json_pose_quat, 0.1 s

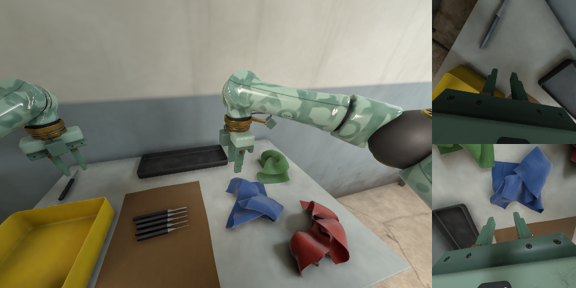R 569 -56 963, 1 0 -100, -97 -26 -1, 40. L 562 431 948, 2 1 -100, 69 -73 1, 28. Base. Head 0 32. Camera 226 0 1243, 85 0 -52, 0 -100 0
{"right": {"position": [0.569, -0.056, 0.963], "rotation": [0.001, -0.793, 0.609, -0.005], "gripper": 0.040}, "left": {"position": [0.562, 0.431, 0.948], "rotation": [0.001, -0.929, -0.370, -0.012], "gripper": 0.028}, "base": [0.000, 0.000, 0.000], "head": [0.000, 0.551]}

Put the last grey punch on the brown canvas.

{"left": {"position": [0.569, 0.461, 0.945], "rotation": [0.003, -0.952, -0.305, -0.017]}, "head": [-0.002, 0.551]}
